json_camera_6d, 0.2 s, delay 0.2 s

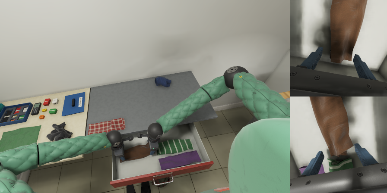R 35 332 980, -11 67 73, -17 -74 65, 80. L -145 363 969, 13 64 76, 16 74 -65, 80. Base. Camera 1645, -7 -65 -75
{"right": {"position": [0.035, 0.332, 0.980], "rotation": [-0.979, 0.055, -0.196, -0.173, -0.736, 0.655], "gripper": 0.080}, "left": {"position": [-0.145, 0.363, 0.969], "rotation": [0.979, -0.204, 0.007, 0.158, 0.739, -0.655], "gripper": 0.080}, "base": [0.000, 0.000, 0.000]}

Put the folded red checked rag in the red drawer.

{"right": {"position": [0.037, 0.331, 0.979], "rotation": [-0.979, 0.055, -0.196, -0.173, -0.735, 0.655], "gripper": 0.068}, "left": {"position": [-0.145, 0.363, 0.968], "rotation": [0.978, -0.208, 0.017, 0.167, 0.732, -0.660], "gripper": 0.069}, "base": [0.000, 0.000, 0.000]}
